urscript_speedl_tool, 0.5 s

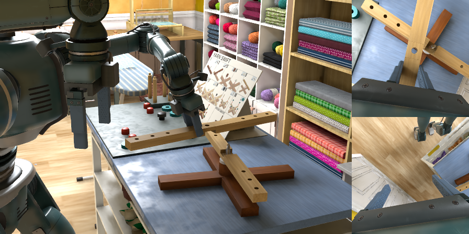R -140 274 736, 0 100 0, 17 0 99, 110. L 56 475 1264, 28 95 17, 51 1 -86, 36. Base. Camera 634, 0 33 95, 100 0 0

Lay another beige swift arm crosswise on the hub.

speedl(in_tool([0.000, 0.000, 0.000, 0.00, 0.00, 0.00]), a=5) # right
rq_move(0) # right
speedl(in_tool([0.042, 0.089, 0.066, -0.22, 0.00, 0.59]), a=5) # left
rq_move(255) # left
set_base([0.000, 0.000, 0.000])
